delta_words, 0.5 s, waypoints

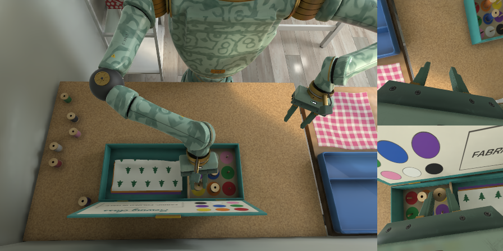R 53 751 89, 5 85 -53, -99 -1 -10, 28. L 389 699 298, -17 93 -34, -91 -1 42, 48. Base. Camera 842, 3 93 37, 100 -3 0

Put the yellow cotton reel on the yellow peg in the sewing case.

R right 5 down 21 near 2 tipaway 0 close 5 B500500500
